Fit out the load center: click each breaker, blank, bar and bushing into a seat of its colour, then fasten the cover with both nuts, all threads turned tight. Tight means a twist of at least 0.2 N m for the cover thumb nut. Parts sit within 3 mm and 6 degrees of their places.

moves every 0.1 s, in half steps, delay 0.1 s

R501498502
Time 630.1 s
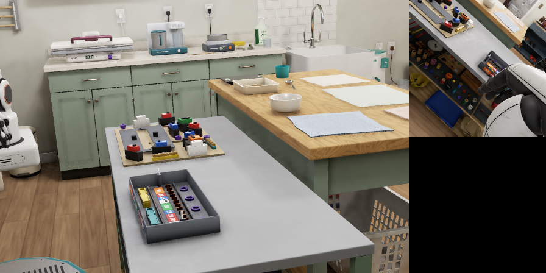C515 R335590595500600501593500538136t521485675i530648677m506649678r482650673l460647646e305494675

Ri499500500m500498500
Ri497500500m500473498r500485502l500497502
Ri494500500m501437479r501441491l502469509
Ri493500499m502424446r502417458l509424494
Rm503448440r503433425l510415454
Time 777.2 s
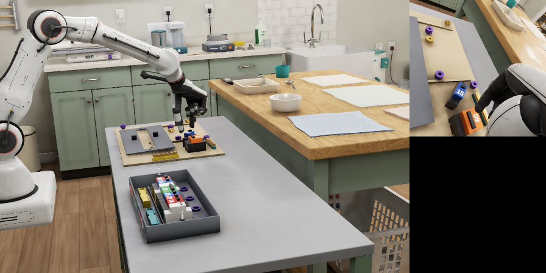C515 R475618727498600499551502586031t521530676i521603678m509562605r486557594l470555585e381518646

R501504581504492499500
R501512558504494499500
R503516536
R502512517
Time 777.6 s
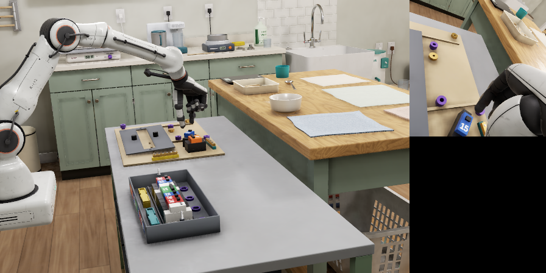C515 R475619746498600499545502589031t521530676i521603678m509562605r486557594l470555585e387524655

hold
hold
hold
hold
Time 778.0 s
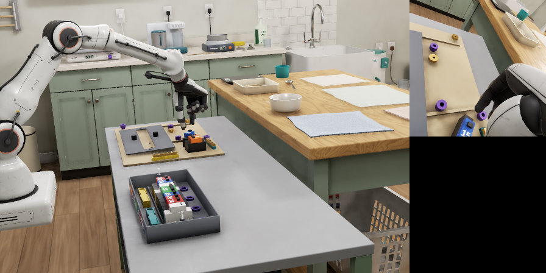C515 R475621748499600500545500589031t521530676i521603678m509562605r486557594l470555585e387525657

hold
R500498494
hold
hold
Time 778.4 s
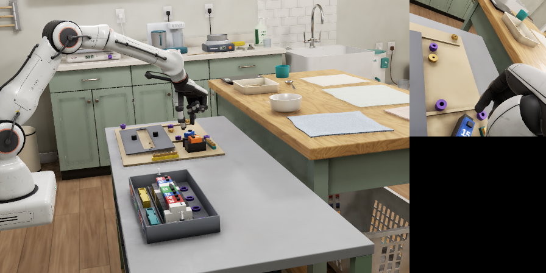C515 R475621748499600500545500589031t521530676i521603678m509562605r486557594l470555585e387525656

hold
R503512497
R503526497499502498500t500502500i500499500
R502534499
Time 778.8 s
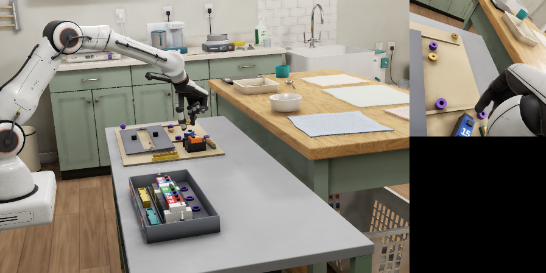C515 R476623747499600500545500589031t521530676i521603678m509562605r486557594l470555585e388526656

R498530499t501506499i501494499m500500498r500500498l500500498
R499522498t500502500i500497500m500500501r499500500l500500499
R499516498t500503500i500497500m499500500r500500499
Rt500499501i499502501m500500501r500500501l500500501
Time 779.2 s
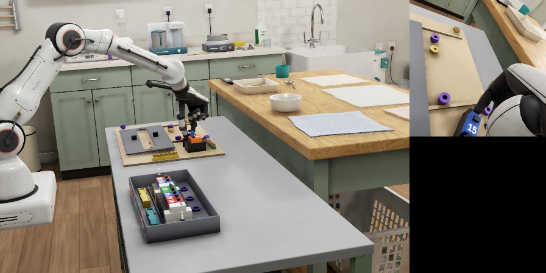C515 R476629747500600500546500589025t522534676i522599677m509562605r486557593l470555584e389527658

Rt500502500i500498500
Rt501508499i501492499m500500496r500501497l501501497
R499500498t500502500i500499500m500500501r500500501l501500500
Rt499498500r500500501
Rt500503500i500497500m500500501r500500501l500500501
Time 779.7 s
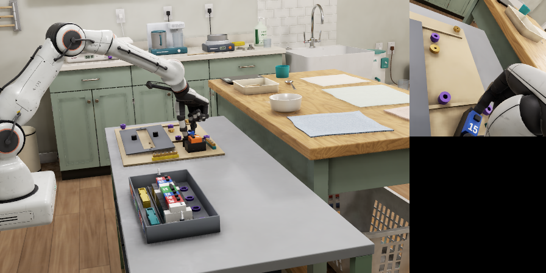C515 R476630747500600500546500589021t522536676i522597678m509562603r486557592l470556583e389527658

Rt501510498i501491498m500500496r500500496l500501497
Rt501515497i501487497l501500496
Rt501513497m500500495r500500496l501501496
Rt501514497i501487497m500500495r500500496l501501496
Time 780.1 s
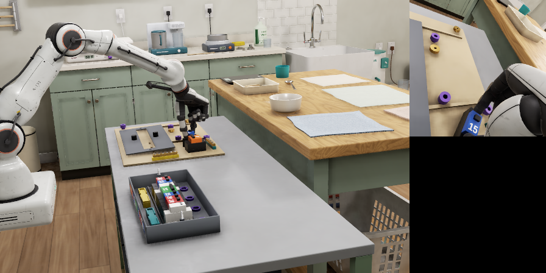C515 R476630747500600500546500589020t522537676i522596677m509561602r486557590l470556581e389527658

Rr500501496
Rm500500496r500501496l500501497
R499494498m500500496r500501496l500501497
R499472498
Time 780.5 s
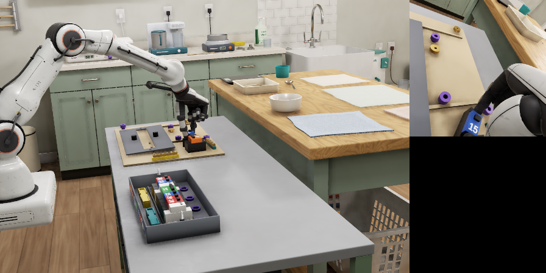C515 R476630747500600500546500589020t521538676i522596677m509562596r486558585l470557577e389528658

R499442498m500500496r499501496l500501497
R499410489
R499400475500502500500m500501497r499502498l500501498
R499420434499506502500
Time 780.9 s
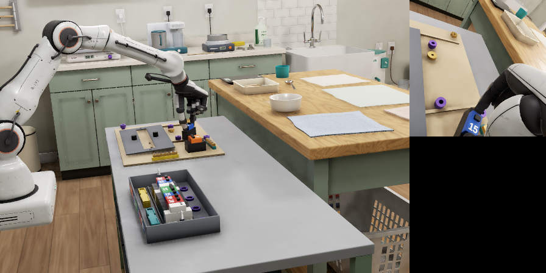C515 R476620747500600500546500589020t521538676i522596677m509562591r486559581l469559573e387525656

R498452394499510502500m500502499r500502499
R498480371499512502500
R497492365499514502500
R498498363499516502500
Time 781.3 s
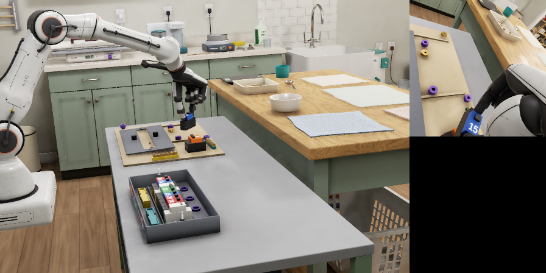C515 R476608727500600501552500585021t521538676i522596677m509564589r486561580l469559572e379516644

R498496363498516501500
R497496365498516501500
R497498365498518501500
R497498365498520501500
